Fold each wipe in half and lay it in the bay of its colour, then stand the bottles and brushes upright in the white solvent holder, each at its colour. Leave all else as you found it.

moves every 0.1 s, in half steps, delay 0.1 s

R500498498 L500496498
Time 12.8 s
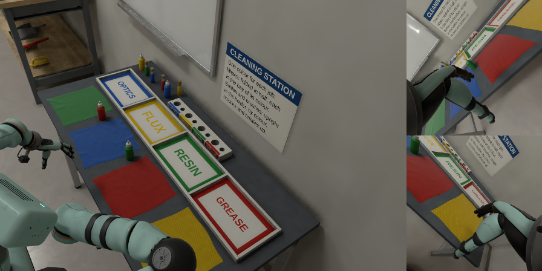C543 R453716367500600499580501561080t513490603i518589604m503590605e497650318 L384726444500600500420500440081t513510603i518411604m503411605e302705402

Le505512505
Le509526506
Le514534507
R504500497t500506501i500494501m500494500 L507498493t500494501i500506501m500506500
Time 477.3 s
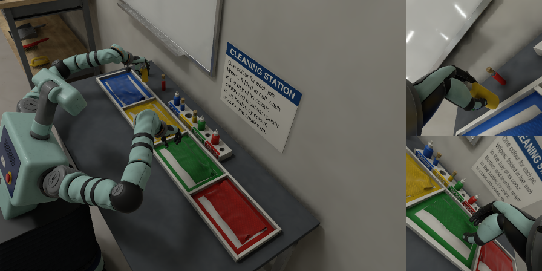C543 R484727477505600504580494559027t513519604i518559605m503559605e458694386 L438736613520596518429527435030t513484604i517441605m503441605e341723588

L550496425500514500500
L552494424500514500500
L552496424498514500500
L552496424498514500500t500483496
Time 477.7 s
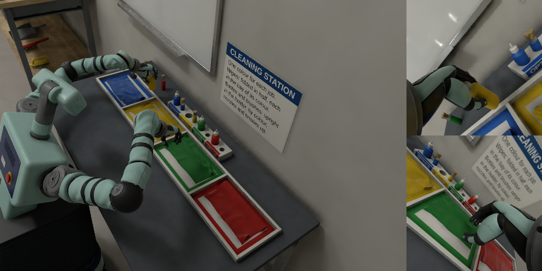C543 R484727477505600504580494559027t513519604i518559605m503559605e458694386 L450736596521596516423526443030t513484604i517441605m503441605e352724585

L552496424500514500500
L550494425500514500500
L551496427498514500500
L553496426498512500500
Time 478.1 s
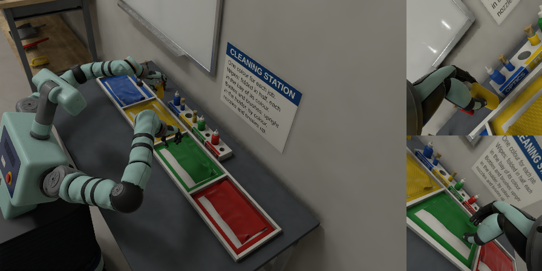C543 R484727477505600504580494559027t513519604i518559605m503559605e458694386 L462736579522597513417525451030t513484604i517441605m503441605e364724580

L553496426500512500500e558496462
L556498432500512500500e557496458
L557500438500512500500e558500454
L557504450500510498500e554504453
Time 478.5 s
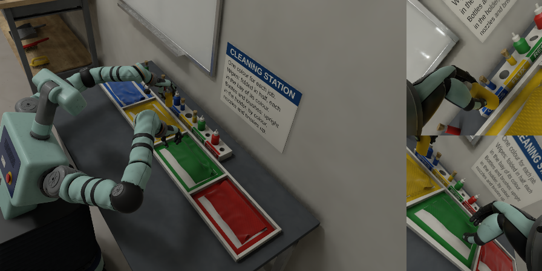C543 R484727476505600504580494559027t513519604i518559605m503559605e458694386 L475736563522597510412524459030t513484604i517441605m503441605e377722572

L558506464500508498500
L553508479500506498500
L548510495500504498500
L542508506
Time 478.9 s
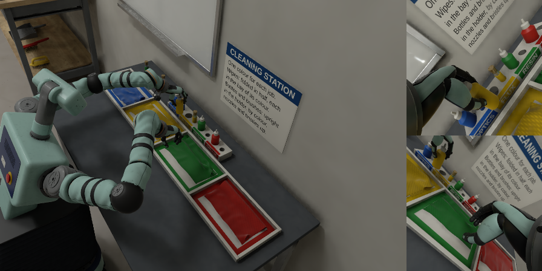C543 R484727476505600504580494559027t513519604i518559605m503559605e458694386 L488738555522597509409523464030t513484604i517441605m503441605e388722562

L533506512500502498500
L523504512
L516502511
L507500507
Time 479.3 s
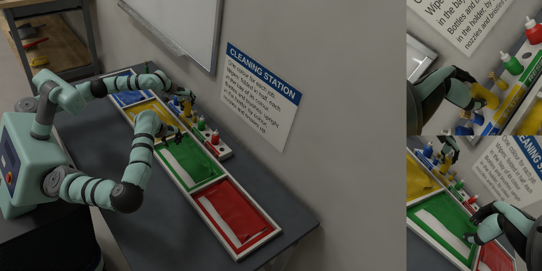C543 R484728476505600504580494559027t513519604i518559605m503559605e458694386 L497741556522597507409523466030t513484604i517441605m503441605e394722554

hold
L494496501502500500500
hold
hold
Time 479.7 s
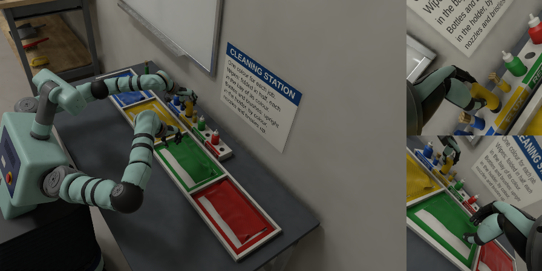C543 R484727476505600504580494559027t513519604i518559605m503559605e458694386 L498741557522597508409524466030t513484604i517441605m503441605e395722552

L494500501502500500500
L494502501504500499500
L494504499
L494506499502500500500
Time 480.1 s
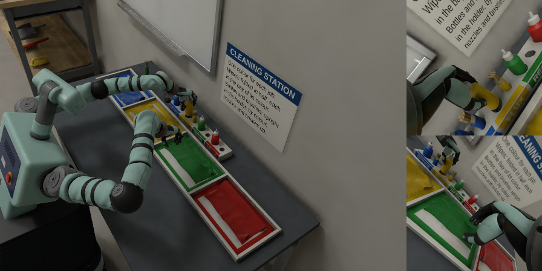C543 R484728476505600504580494559027t513519604i518559605m503559605e458694386 L498742557522597510409524466030t513484604i517441605m503441605e394722552

hold
hold
hold
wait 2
L495498503
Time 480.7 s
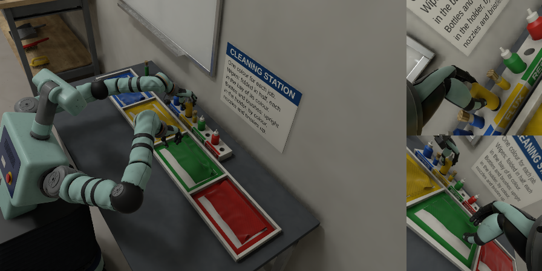C543 R484727476505600504580494559027t513519604i518559605m503559605e458694386 L498743557522597511409525467030t513484604i517441605m503441605e394723553

L495498505
L495496503
hold
hold
hold
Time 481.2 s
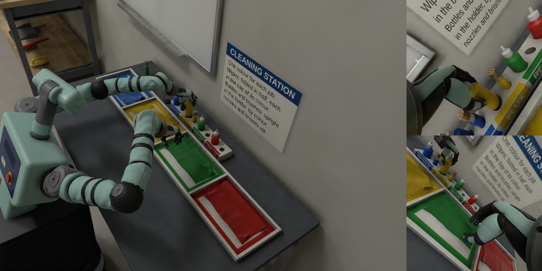C543 R484727476505600504580494559027t513519604i518559605m503559605e458694386 L498743558522597511409525467030t513484604i517441605m503441605e394723553

L498498498
L497500496500500502500
L495504497
L495508497
L496512499
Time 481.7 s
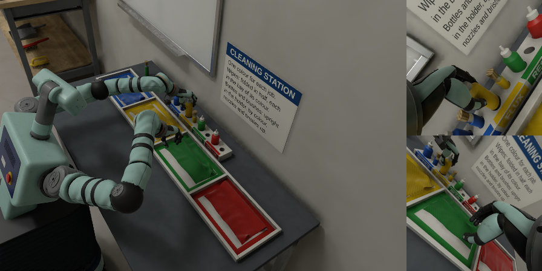C543 R484727476505600504580494559027t513519604i518559605m503559605e458694386 L498744557521597511409524467030t513484604i517441605m503441605e394724552

L496514499
L496514499
L496514499
L494514499
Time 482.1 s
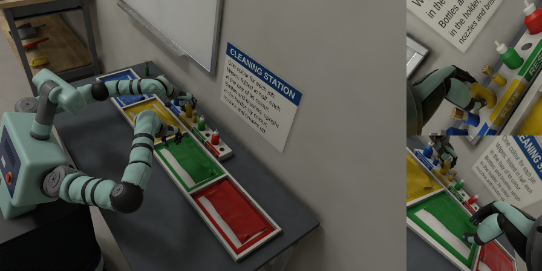C543 R484728476505600504580494559027t513519604i518559605m503559605e458694386 L498748557521597511409524467030t513484604i517441605m503441605e394726553

L494512501
L496508501
L496504499
hold
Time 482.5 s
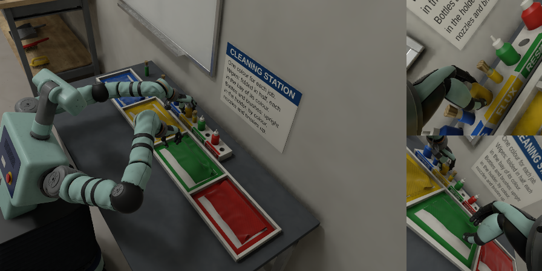C543 R484727476505600504580494559027t513519604i518559605m503559605e458694386 L498751558521597511409524467030t513484604i517441605m503441605e394728554

hold
Lt500487498i500507499m501505499
Lt500496500i500502500m500502500
Lt500501500i500499500m500499500
Lt500501500i500499500m500499500
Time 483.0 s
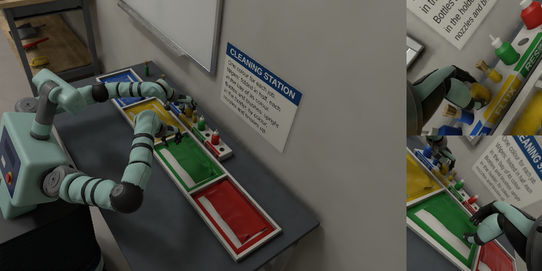C543 R484727476505600504580494559027t513519604i518559605m503559605e458694386 L498752557521597511409524467031t513484605i517441605m503440605e394728554

Lt500501500i500498500m500498500
Lt500502500i500498500m500498500
Lt500505500i500494500m500493500
Lt500507500i500491500m500491500
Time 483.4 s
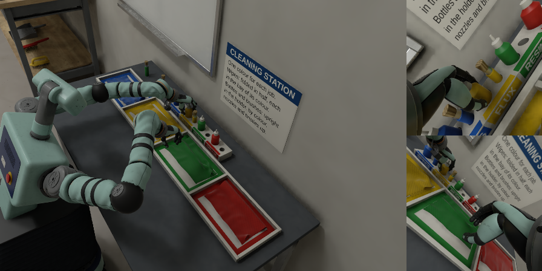C543 R484728476505600504580494559027t513519604i518559605m503559605e458694386 L498752557521597511409524467036t513486605i517438605m503438605e394728554

Lt500505500
Lt500502500
hold
hold
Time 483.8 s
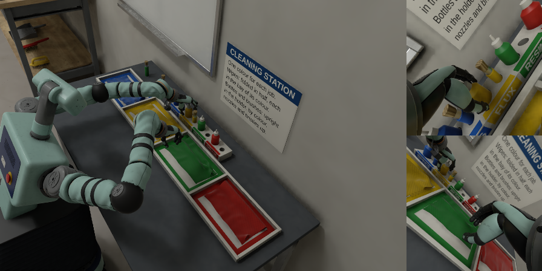C543 R484727476505600504580494559027t513519604i518559605m503559605e458694386 L498752557521597511409524467050t512492605i518430605m503429605e394728554

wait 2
L496484499
L496470499
L496458499
L494450499
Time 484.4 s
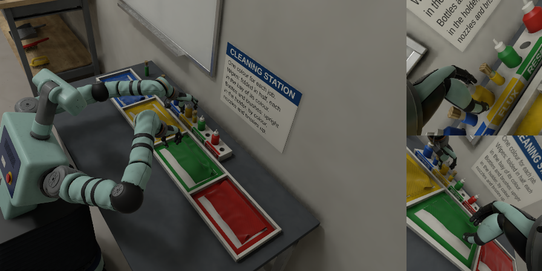C543 R484728476505600504580494559027t513519604i518559605m503559605e458694386 L498748557521597511409524467050t512492605i518430605m503429605e394726553

L492442500498498498500
L488436502496496499500
L467442511494494501500
L445454521496492501500e472482542
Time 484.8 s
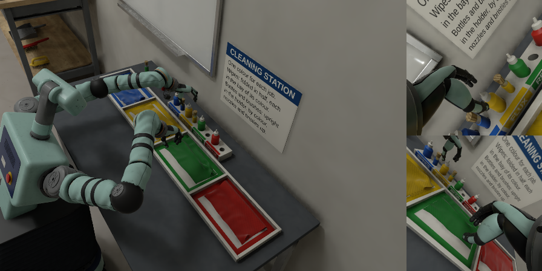C543 R484727476505600504580494559027t513519604i518559605m503559605e458694386 L496736558521597509409523464050t512492605i518429605m503429605e395720552

L432468536498490500500
L426482547498490502500
L429490555500490502500
L434494560502488502500
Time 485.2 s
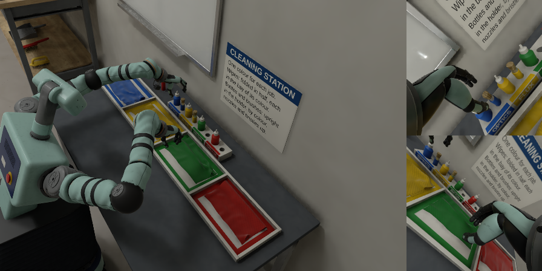C543 R484727476505600504580494559027t513519604i518559605m503559605e458695386 L482730566520597509412522458050t512492605i518429605m503429605e385718564

L438498565500486502500
L438500567500486502500
L440502567500488502500
L442502569498488500500
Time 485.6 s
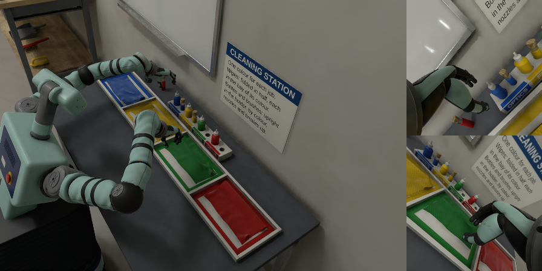C543 R484727476505600504580494559027t513519604i518559605m503559605e458695386 L469730581519597512417523449050t512492605i518429605m503429605e374720574

L442500569498488500500e453502528
L442500569500488500500
L444500568500488500500
L447502570500490500500
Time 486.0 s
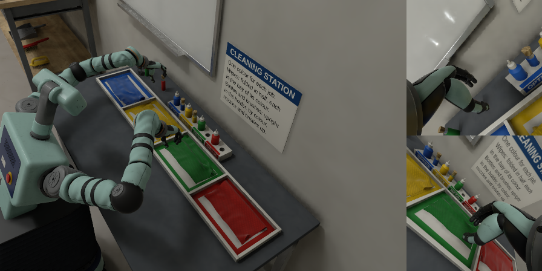C543 R484727476505600504580494559027t513519604i518559605m503559605e458695386 L457731596518597513422523442050t512492605i518429605m503429605e362721581

L449502571500490500500
L451502573500490502500
L456500574500490502500
L458502576500488500500
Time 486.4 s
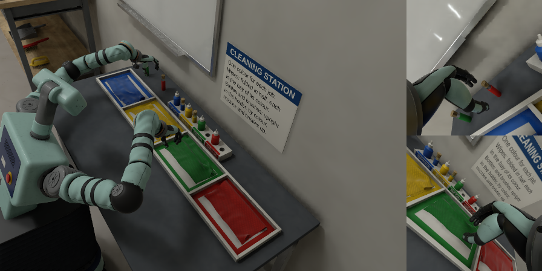C543 R484727477505600504580494559027t513519604i518559605m503559605e458695386 L446732613517598514426522436050t512492605i518429605m503429605e352722585

L458502578500488500500
L460504577500488500500
L465506578502488500500
L469508578502488500500
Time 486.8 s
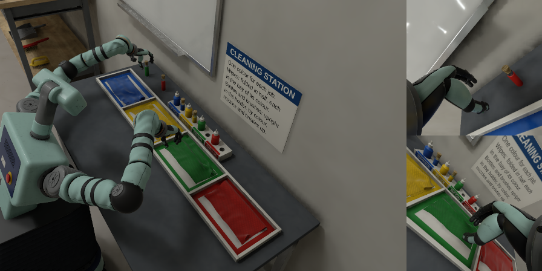C543 R484727477505600504580494559027t513519604i518559605m503559605e458695386 L437734630515598515432521430050t512492605i518429605m503429605e348722586

L477510578502488500500
L485514576502490500500
L492526563502492500500
L497536547
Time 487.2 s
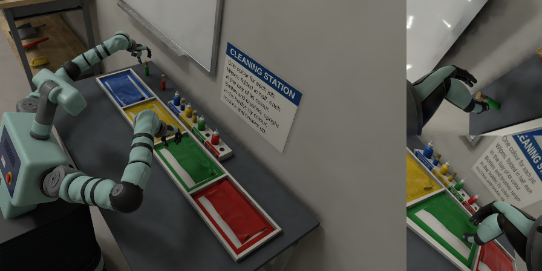C543 R484727477505600504580494559027t513519604i518559605m503559605e458695386 L433737648514598516438522425050t512492605i518429605m503429605e352723585

L499542527502498500500
L500546508
L498542500
L497534496
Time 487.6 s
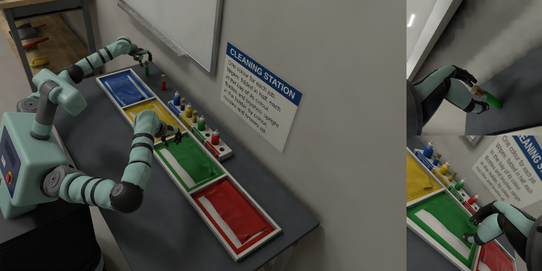C543 R484727477505600504580494559027t513519604i518559605m503559605e458695386 L433748654514598517439522424050t512492605i518429605m503429605e355726584

L497526496e502508500
L499518496e506504499
L497508496
hold
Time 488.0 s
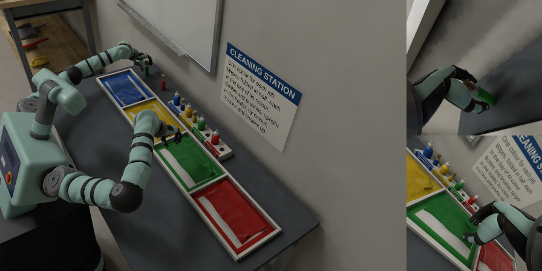C543 R483727477505600504580494559027t513519604i518559605m503559605e458694386 L433754654514598517439522424050t512492605i518429605m503429605e353729585

hold
hold
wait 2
L499496494
L501496494
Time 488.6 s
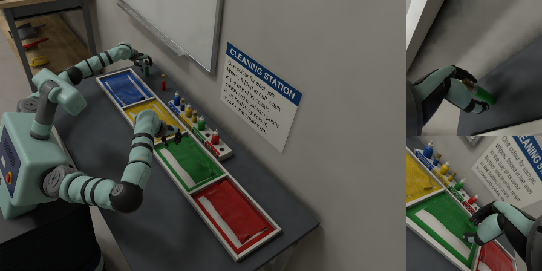C543 R484727477505600504580494559027t513519604i518559605m503559605e458695386 L433754653514598517439522424050t512492605i518429605m503429605e353729585

hold
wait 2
Lt500495500i500505500m501505500
hold
Lt500495500i500505500m500505500
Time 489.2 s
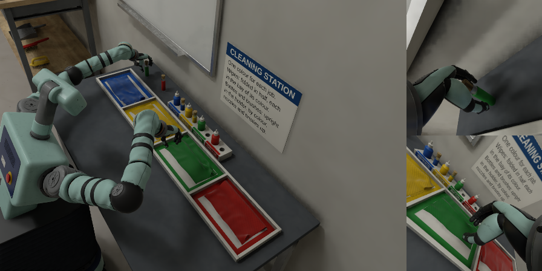C543 R484727477505600504580494559027t513519604i518559605m503559605e458695386 L433754653514598517439522424048t513491605i517430605m503430605e353729585

Lt500496500i500505500m500505500
Lt500496500i500505500m500505500
Lt500496500i500505500m500505500
Lt500496500i500505500m500505500
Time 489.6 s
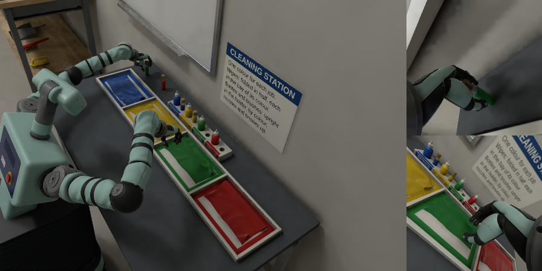C543 R484727477505600504580494559027t513519604i518559605m503559605e458695386 L433754653514598517439522424036t513485605i517437605m504437605e353729585

Lt500495500i500505500m500505500
Lt500495500i500505500m500505500
Lt500495500i500505500m500505500
Lt500495500i500505500m500505500
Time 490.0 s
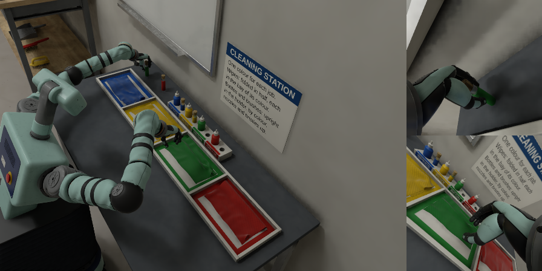C543 R484727477505600504580494559027t513519604i518559605m503559605e458695386 L433754653514598517439522424024t513480605i517443605m504443605e353729585

Lt500495500i500506500m500505500
Lt500499500i500506500m500506500
Lt500494498i500503499m500501499
Lt501488496i500505497m500502498
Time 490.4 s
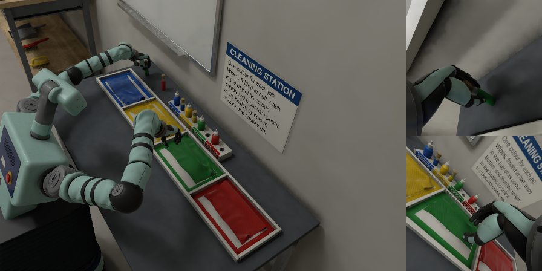C543 R484727477505600504580494559027t513519604i518559605m503559605e458695386 L433754653514598517439522424017t513478605i518448606m504448606e353729585

Lt501483495i500507497m500503498
Lt501485496m500504498
Li499509497m500505498
Lt501487496
